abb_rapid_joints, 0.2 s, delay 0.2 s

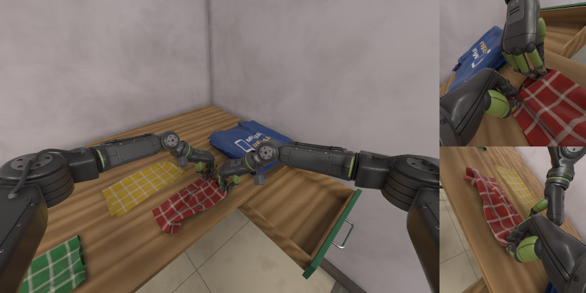R joints 88 32 -102 86 113 -39 -35, 523 -26 805, 3 10 -99, 25 96 11, 0, tips 16 42 123, 24 55 126, 4 55 125, -13 56 122, -29 58 110. L joints 88 27 -102 69 123 -41 -37, 585 46 804, -4 -13 -99, -44 89 -10, 2, tips 16 -39 123, 21 -56 126, 4 -57 126, -13 -57 123, -30 -59 110. Torso joints 310. Base. Head 0 36. Camera 111 0 1295, 81 0 -59, 0 -100 0
T_ROB_R: MoveAbsJ [88.1,31.8,-101.8,85.6,112.9,-38.5,-35.0], vmax, fine, tool0;
T_ROB_R: g_MoveTo 0.0;
T_ROB_R: Set_thumb [16.0,42.4,122.9];
T_ROB_R: Set_index [23.9,55.2,126.1];
T_ROB_R: Set_middle [4.3,54.5,125.1];
T_ROB_R: Set_ring [-13.2,55.8,122.2];
T_ROB_R: Set_little [-29.2,58.1,110.1];
T_ROB_L: MoveAbsJ [87.8,27.0,-102.3,68.6,122.9,-41.5,-37.3], vmax, fine, tool0;
T_ROB_L: g_MoveTo 2.1;
T_ROB_L: Set_thumb [15.8,-39.4,122.6];
T_ROB_L: Set_index [20.9,-56.4,126.4];
T_ROB_L: Set_middle [3.7,-56.6,125.7];
T_ROB_L: Set_ring [-13.2,-57.0,122.6];
T_ROB_L: Set_little [-29.5,-59.2,110.3];
Set_torso [310.3];
Set_base [0.0,0.0,0.0];
Set_head [0.0,36.0];

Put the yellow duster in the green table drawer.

T_ROB_R: MoveAbsJ [88.3,32.9,-101.5,86.5,113.0,-39.0,-35.1], vmax, fine, tool0;
T_ROB_R: g_MoveTo 35.2;
T_ROB_R: Set_thumb [15.2,21.8,124.1];
T_ROB_R: Set_index [20.4,72.7,124.7];
T_ROB_R: Set_middle [4.2,72.1,124.8];
T_ROB_R: Set_ring [-12.5,72.2,121.4];
T_ROB_R: Set_little [-27.7,74.2,109.3];
T_ROB_L: MoveAbsJ [88.1,27.7,-102.2,69.4,122.8,-41.7,-37.1], vmax, fine, tool0;
T_ROB_L: g_MoveTo 39.2;
T_ROB_L: Set_thumb [15.0,-19.9,124.0];
T_ROB_L: Set_index [20.9,-74.0,125.0];
T_ROB_L: Set_middle [3.7,-74.1,125.5];
T_ROB_L: Set_ring [-12.5,-73.8,122.1];
T_ROB_L: Set_little [-27.9,-75.4,109.3];
Set_base [0.1,0.0,0.0];
Set_head [0.0,36.1];
